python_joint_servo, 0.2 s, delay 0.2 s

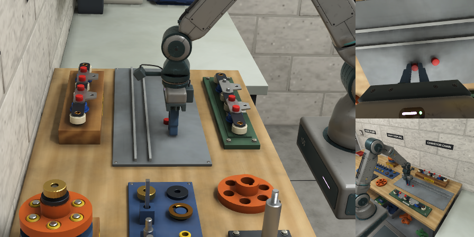R joints 7 29 0 114 0 38 -7, 515 -57 15, 0 -1 -100, 0 -100 1, 18. Torso joints 516. Base. Camera 643 1259 698, -9 -89 -44, -100 8 5
arm.servo_j([0.122, 0.502, 0.000, 1.984, -0.009, 0.657, -0.119])
arm.gripper.move(0.018)
torso.move(0.516)
base.move(0.000, 0.000, 0.000)

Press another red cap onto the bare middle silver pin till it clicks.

arm.servo_j([0.130, 0.475, 0.000, 1.987, -0.008, 0.682, -0.127])
arm.gripper.move(0.000)
